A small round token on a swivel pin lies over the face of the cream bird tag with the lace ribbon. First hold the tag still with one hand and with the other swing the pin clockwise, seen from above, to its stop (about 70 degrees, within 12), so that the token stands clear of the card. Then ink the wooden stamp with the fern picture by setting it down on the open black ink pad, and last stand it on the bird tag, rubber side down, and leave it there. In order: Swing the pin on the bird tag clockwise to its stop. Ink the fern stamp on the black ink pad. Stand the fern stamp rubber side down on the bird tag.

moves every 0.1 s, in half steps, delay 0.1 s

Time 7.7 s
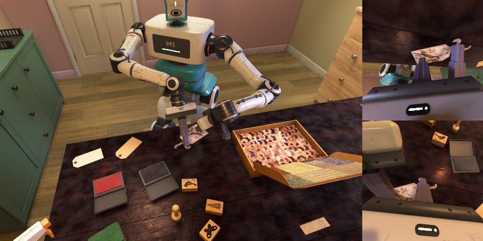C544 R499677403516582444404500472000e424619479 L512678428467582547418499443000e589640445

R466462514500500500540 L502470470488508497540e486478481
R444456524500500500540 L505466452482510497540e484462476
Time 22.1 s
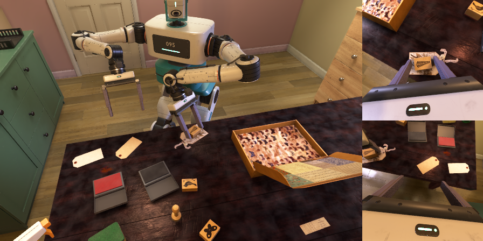C544 R433656433516582445404500472128e368610520 L510677420537587466432500427075e557601429

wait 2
L499492502500500500540
L499484502500500500540e498478504
L497468503500500500540e494458508
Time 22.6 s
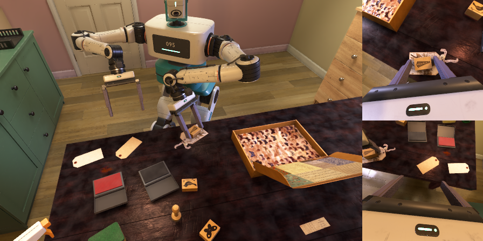C544 R433657433516582445404500472128e368610520 L510676420537587466432500427075e557601429

L493454506500500500540e490446513
L490440509500500500524e490434519
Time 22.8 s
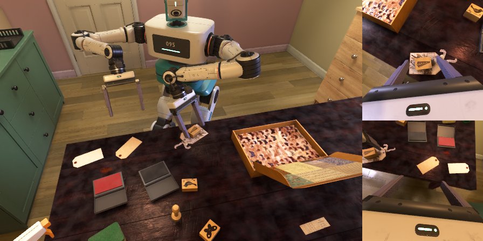C544 R434656433516582445404500472128e368610520 L509673421537587466432500427104e556596430

L489432511e487428525
L486434512e489434526
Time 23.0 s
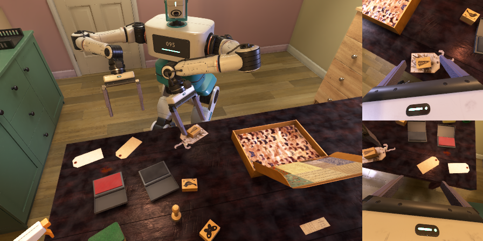C544 R434657433516582445404500472128e368610520 L508667422537587466432500427120e555589432

L486444513e487442525
L489460511e490460519
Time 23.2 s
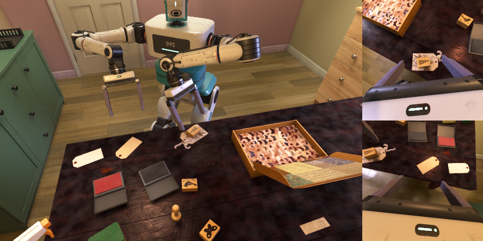C544 R434656433516582445404500472128e368610520 L507659423536587466432500427128e554582434

L493474506
L499488502
